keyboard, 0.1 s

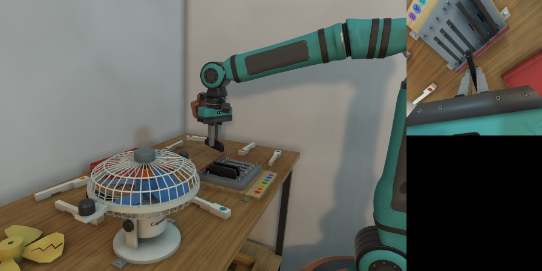R 44 271 901, 0 100 0, -84 0 -54, 11. Camera 373, 1 27 96, 100 -2 0

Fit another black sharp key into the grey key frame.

> d11 f3 s11 q6 x11
